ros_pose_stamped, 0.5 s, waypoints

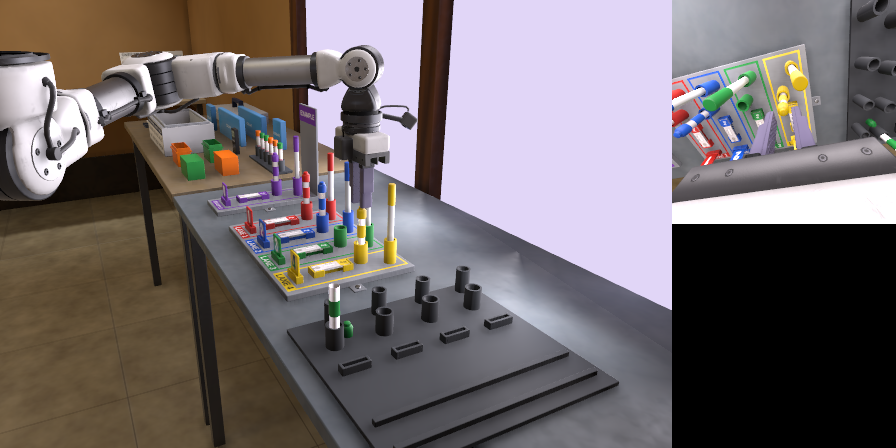R 756 -41 935, 0 -1 -100, -24 -97 1, 23. Base. Camera 147 -703 1239, 60 72 -36, 77 -64 -1
pose: {position: {x: 0.7560, y: -0.0412, z: 0.9355}, orientation: {x: 0.993, y: -0.119, z: 0.002, w: 0.004}}
gripper: {position: 0.0226}
base: {forward: 0.0000, left: 0.0000, turn_left: 0.000}

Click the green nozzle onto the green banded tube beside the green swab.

pose: {position: {x: 0.7034, y: -0.0885, z: 0.9455}, orientation: {x: 0.999, y: 0.041, z: 0.000, w: 0.000}}
gripper: {position: 0.0146}
base: {forward: -0.0004, left: -0.0001, turn_left: 0.000}
